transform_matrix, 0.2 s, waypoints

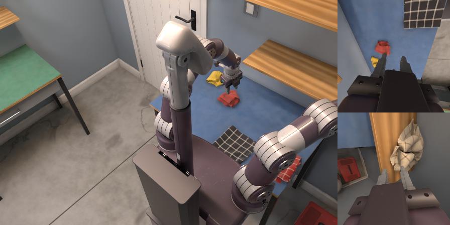R 633 -326 1157, 71 14 -69, 69 9 72, 35. L 498 204 1037, 20 7 -98, -95 27 -17, 40. Base. Camera -377 -339 2066, 41 50 -76, 69 -71 -9
right matrix: -0.164 0.685 0.709 0.633 0.986 0.089 0.142 -0.326 0.034 0.723 -0.690 1.157; gripper: 0.035
left matrix: -0.251 -0.947 0.198 0.498 -0.961 0.269 0.066 0.204 -0.116 -0.174 -0.978 1.037; gripper: 0.040
base: 0.000 0.000 0.000

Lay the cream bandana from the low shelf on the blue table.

right matrix: -0.199 0.656 0.728 0.644 0.980 0.130 0.151 -0.329 0.004 0.744 -0.668 1.161
left matrix: -0.259 -0.945 0.198 0.497 -0.959 0.275 0.061 0.205 -0.112 -0.174 -0.978 1.037; gripper: 0.041
base: 0.000 -0.001 0.001
